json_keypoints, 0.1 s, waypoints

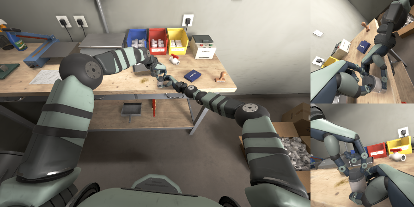R 675 20 930, 3 93 -38, 98 4 18, 32, tips 13 16 104, 17 61 105, 3 60 105, -10 57 102. L 672 22 972, 5 0 -100, -65 76 -3, 9, tips 8 -26 105, 20 -58 105, 5 -38 68, -8 -34 61. Camera 131 6 1426, 61 5 -79, 8 -100 0
{"right": {"points": [670.8, -91.5, 975.2, 649.2, 18.6, 925.2, 700.4, 20.6, 934.7], "thumb": [13.0, 15.5, 104.4], "index": [17.4, 60.6, 105.5], "middle": [3.4, 59.9, 104.7], "ring": [-9.9, 56.8, 101.8]}, "left": {"points": [665.5, 21.6, 1092.0, 662.2, 33.1, 971.7, 681.1, 11.1, 972.6], "thumb": [8.4, -26.5, 105.1], "index": [20.3, -57.9, 105.3], "middle": [5.4, -38.1, 68.4], "ring": [-8.3, -34.4, 60.9]}}

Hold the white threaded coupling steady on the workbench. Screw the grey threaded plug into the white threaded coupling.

{"right": {"points": [670.5, -90.8, 974.9, 655.3, 19.5, 926.3, 692.8, 21.1, 933.3], "thumb": [12.5, 40.7, 97.3], "index": [16.9, 47.0, 101.5], "middle": [3.4, 52.1, 102.4], "ring": [-9.9, 53.8, 100.8]}, "left": {"points": [665.3, 20.6, 1092.2, 664.9, 28.6, 972.0, 677.9, 13.4, 972.6], "thumb": [6.7, -39.9, 103.7], "index": [21.6, -46.1, 102.7], "ring": [-8.3, -34.6, 60.2]}}
